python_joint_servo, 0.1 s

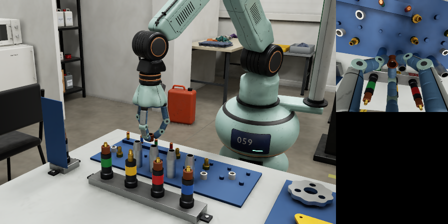R joints 27 28 96 5 49 -92, 454 -235 106, 0 0 -100, 46 89 0, 16, tips 0 -15 146, 15 8 146, -14 8 146. Torso joints 277. Base. Camera 1252 136 469, -88 -35 -32, -37 93 2
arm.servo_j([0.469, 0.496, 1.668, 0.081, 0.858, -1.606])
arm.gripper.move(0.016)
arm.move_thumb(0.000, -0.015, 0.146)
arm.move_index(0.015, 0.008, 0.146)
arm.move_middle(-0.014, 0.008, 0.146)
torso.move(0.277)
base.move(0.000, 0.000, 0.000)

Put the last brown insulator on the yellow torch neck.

arm.servo_j([0.430, 0.547, 1.488, 0.069, 0.986, -1.553])
arm.gripper.move(0.001)
arm.move_thumb(0.000, -0.005, 0.141)
arm.move_index(0.001, 0.001, 0.138)
arm.move_middle(-0.001, 0.000, 0.139)
